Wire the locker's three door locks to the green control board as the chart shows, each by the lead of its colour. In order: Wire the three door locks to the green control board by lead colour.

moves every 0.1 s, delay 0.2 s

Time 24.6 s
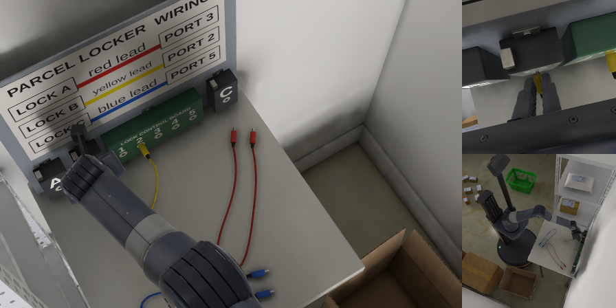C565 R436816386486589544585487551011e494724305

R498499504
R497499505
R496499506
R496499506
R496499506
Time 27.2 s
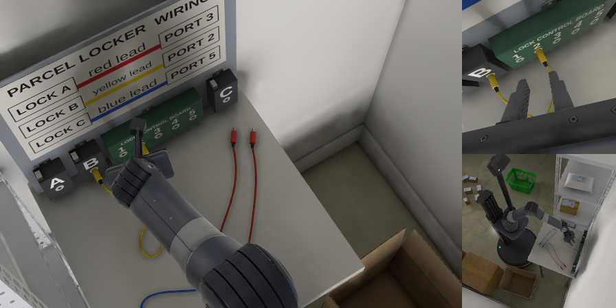C565 R460803386489583555595493530030e509706299

R553509528507513503500
R549513526506512502500
R545516525506510502500
R537519521505507501500
R527520515503505500500
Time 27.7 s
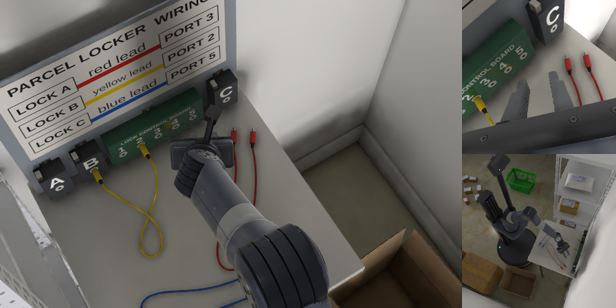C565 R492807402501574567600499500030e518707306

R516517509
R508512504
R503507501
hold
hold
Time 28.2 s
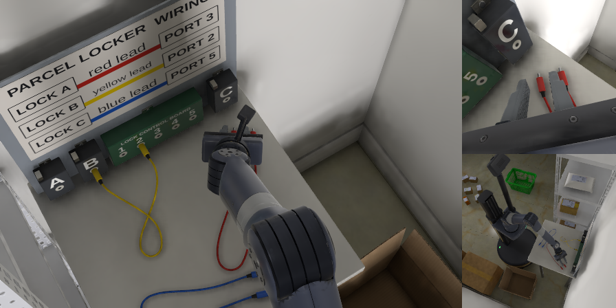C565 R505817409506571570600500493030e521714313

hold
hold
hold
R500499498
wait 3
R499503502
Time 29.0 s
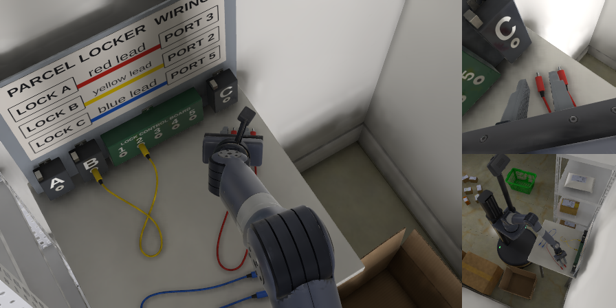C565 R505817409506571571600500492030e521714314

R498507504500500501500
R498511504
R499513504
R499514502
R500513501
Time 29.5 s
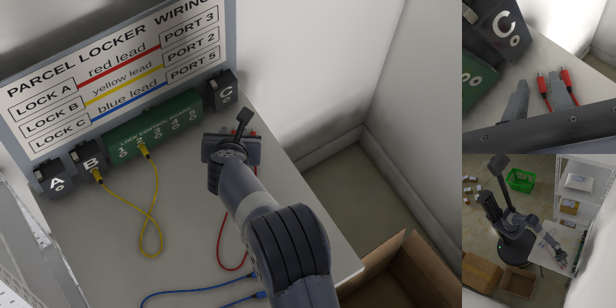C565 R504821411505571570600500493030e521717316

R500509500
R501507500
R501504499
R501503499
hold
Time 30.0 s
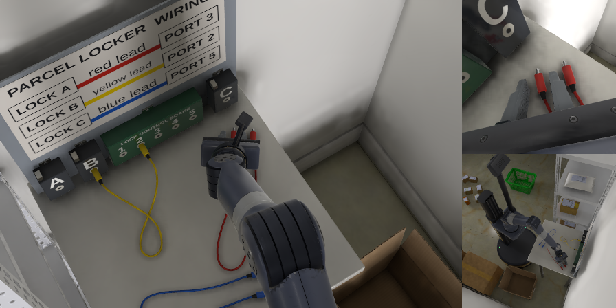C565 R504828411505571570600500493030e519722319

hold
hold
R501499499500500500470
hold
hold
hold
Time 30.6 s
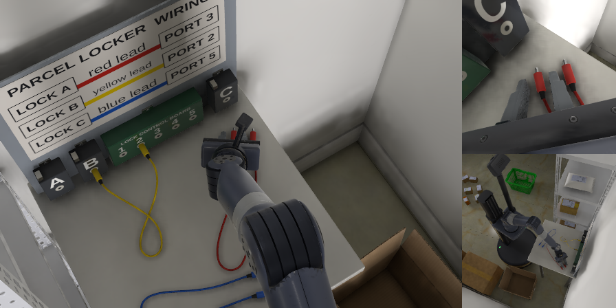C565 R504828411505571570600500493028e519722319

hold
hold
R500497500
R500493499
R501487499
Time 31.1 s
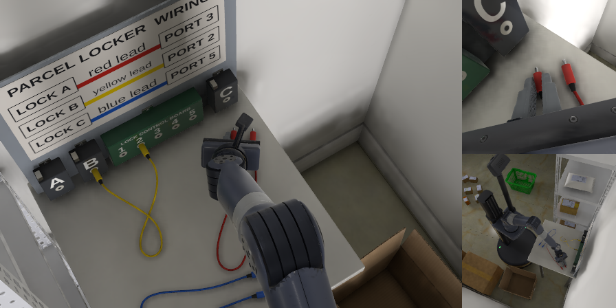C565 R504828411505571570600500493011e519722319

R501482499
R501481499
R500486499
R500491500
hold
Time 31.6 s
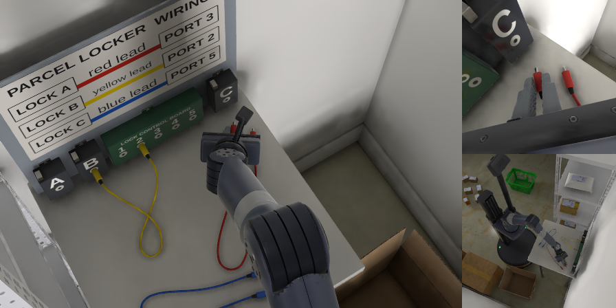C565 R504821411505571570600500493011e520718316

hold
hold
R500494498
R498488497500499499500
R491482491500496497500
R482478484500492495500
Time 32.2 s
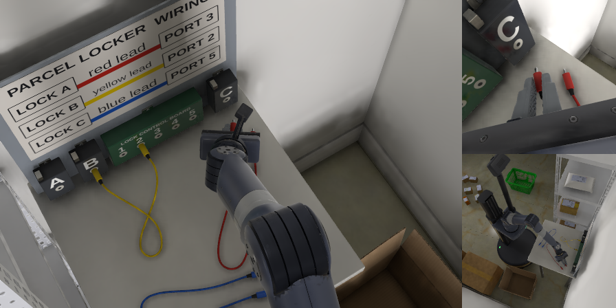C565 R503819411505571570600500492011e521716315

R471481477501487492500
R464488473501483489500
R462495475502480488500
R464501479503480488500
R470506486503482489500
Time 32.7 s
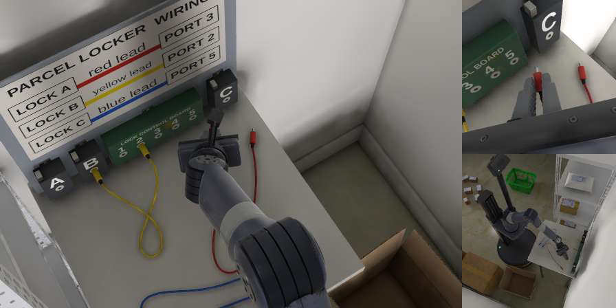C565 R491810402501570572599488511011e516709307

R475509492503484490500
R480510498504486492500
R483510502503489494500
R487509506502492497500
R491507509502495498500
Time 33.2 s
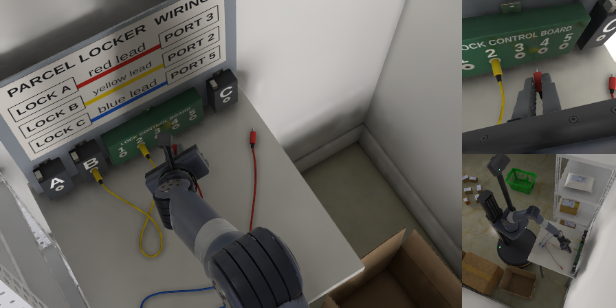C565 R475813396492567574587468539011e509711306

R495504507
R497501504500500500500
hold
hold
R502499500
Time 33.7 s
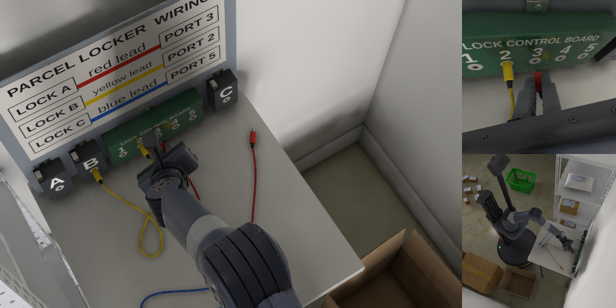C565 R469817400488566575580462546011e507716309

hold
hold
hold
R499499502
R498499504
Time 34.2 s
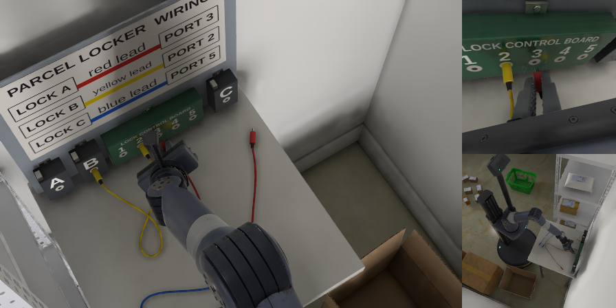C565 R470817400488566574580462546011e507716309

R498500504
R499500504
R498499504
R497498505
R497499506
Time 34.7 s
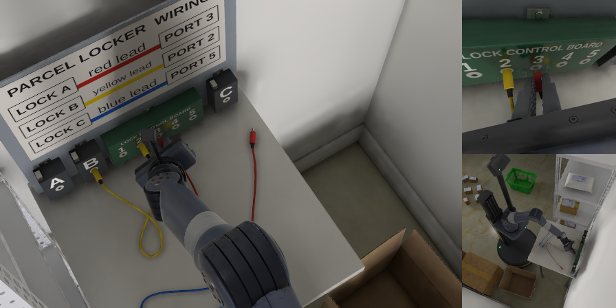C565 R468817403488566574580462546011e506718310

R497499506
R496499507
R496499507
hold
hold
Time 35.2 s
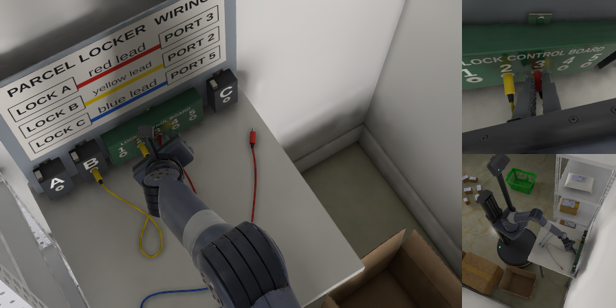C565 R468817404489566574580462546011e506719310

R500499501
R502499498
hold
hold
hold
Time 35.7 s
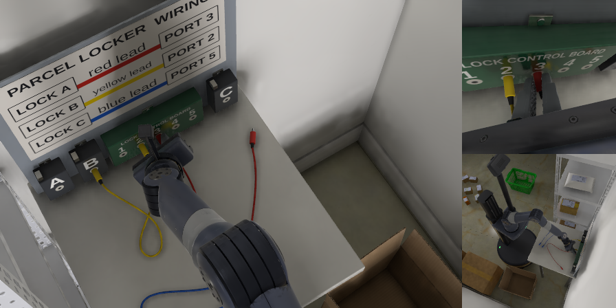C565 R467817405488566575580462546011e506719310

hold
R502499498500500500511
hold
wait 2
R502496498500500500508
R504492495
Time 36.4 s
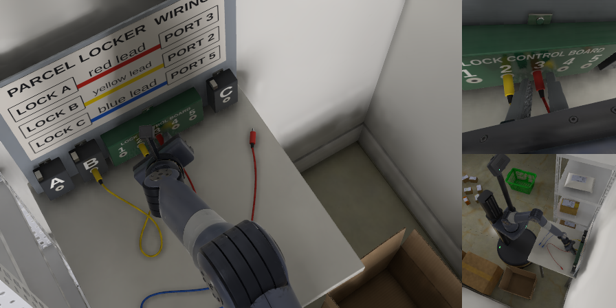C565 R468817404488566575580462546022e506719310

R509483490500501501500
R516475485499503502500
R527472486498508505500
R538476492496515509500
R546484500494520512500
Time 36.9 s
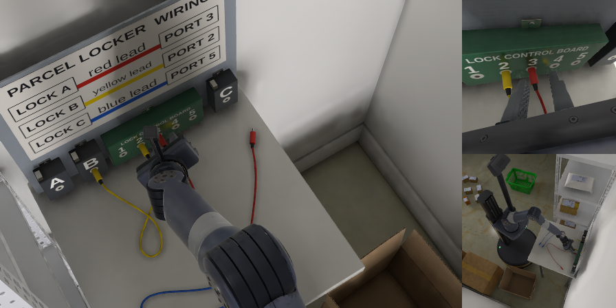C565 R471811400488566574582464545030e509712306

R550492508495522513500
R551501513497522513500
R551508516498520512500
R547515517499517510500
R540520516500514508500
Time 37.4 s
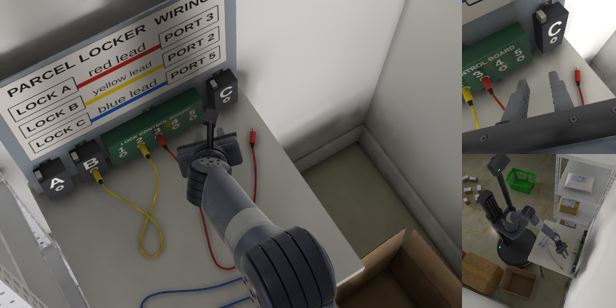C565 R495804401499570572598486514030e520704304

R529521511500509506500
R517519506500504503500
R509516503
R503510501
R501505500
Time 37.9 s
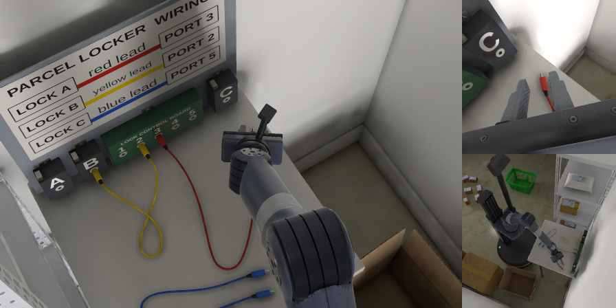C565 R514814408505571570600500493030e527710312

hold
hold
hold
R500502501
R498507503
R498512504
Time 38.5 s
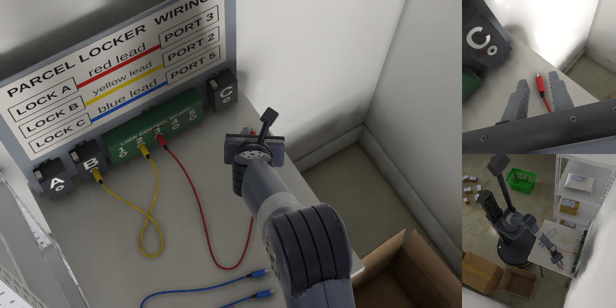C565 R515818408505571570600500493030e527712314

R498513504
R499513503
R499512501
R500510500
R501507499
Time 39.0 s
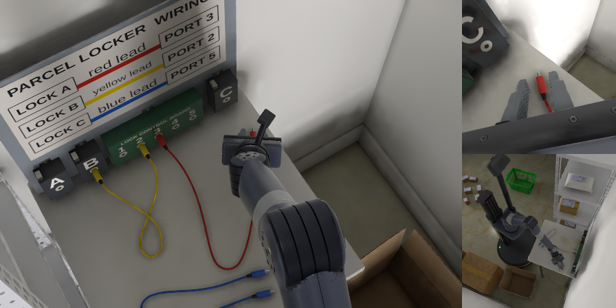C565 R514824410505571570600500493030e525717318

R501504499
R501502499
hold
R501500499
R501499499501500500470
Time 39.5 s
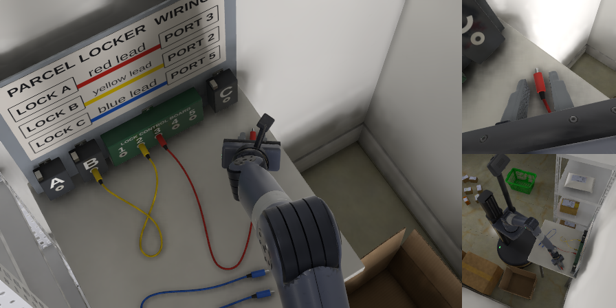C565 R514828411505571570600500493030e525720320

hold
R500499499
hold
hold
hold
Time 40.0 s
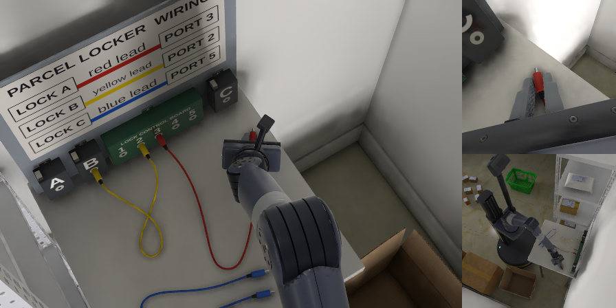C565 R514828410505570571600500493012e525720320

hold
R501495500
R501491500
R501484499
R500481498
R500483499
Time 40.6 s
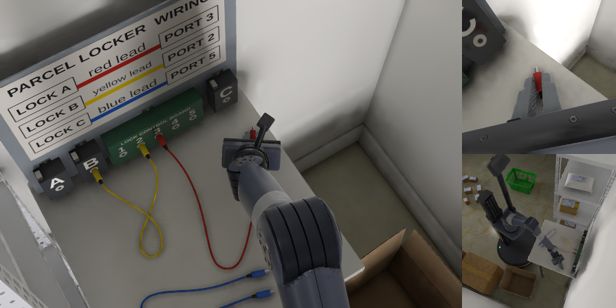C565 R514827411505570571600500493011e525719319

R501489499
R501494500
hold
hold
hold
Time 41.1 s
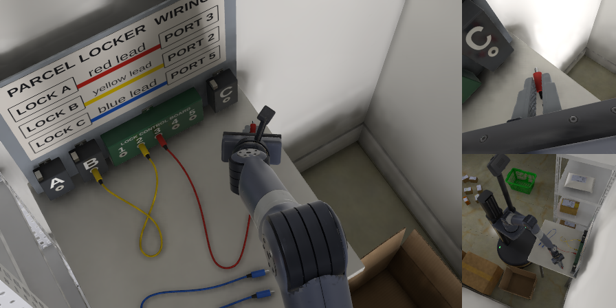C565 R514820411505570571600500493011e526715316

R499493498
R495487495
R483481487499498500500
R470478479499496500500
R458480472500494500500
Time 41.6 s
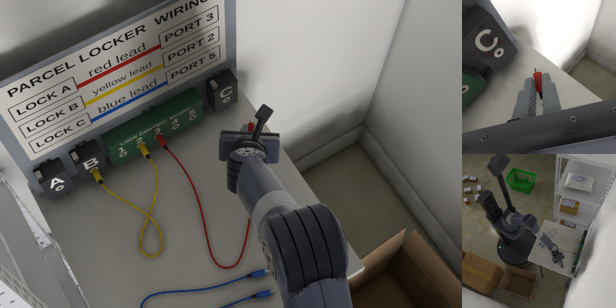C565 R512816409505570571600500493011e526713314

R451485467500493500500
R448489466500492500500
R446492466500491501500
R446495466500491501500
R446497467500490500500
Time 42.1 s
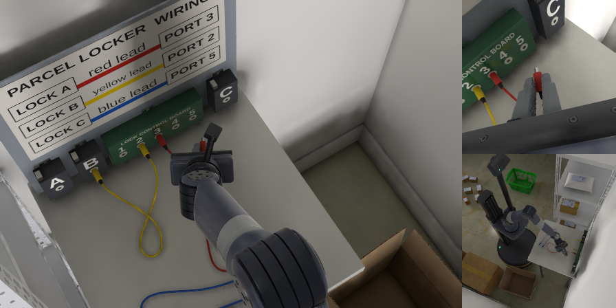C565 R486808394496570571600500506011e517705303

R444500467500489500500
R444502468499489500500
R444504470499488501500
R444506473500487501500
R447509478500487500500
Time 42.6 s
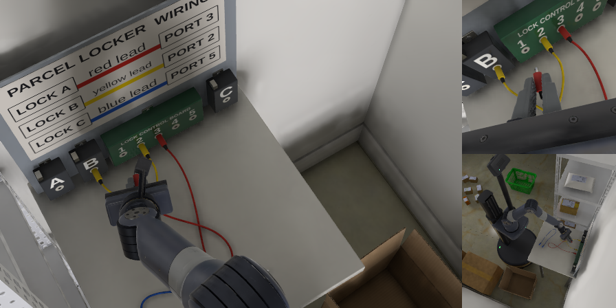C565 R457807378484571569597500523011e505705294

R453512484500488500500
R462512493500489501500
R470512500500490501500
R480510506500494501500
R487507508500497500500
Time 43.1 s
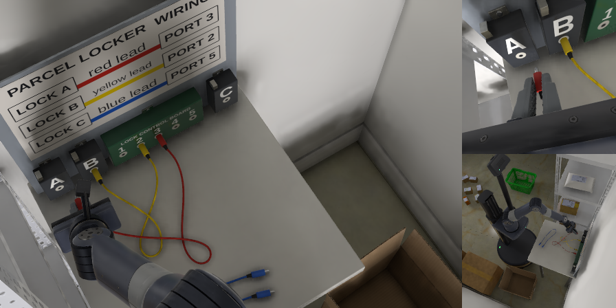C565 R428814369468571563589500546011e493712293

R493504507
R497502505
R500499503500500501500
hold
hold
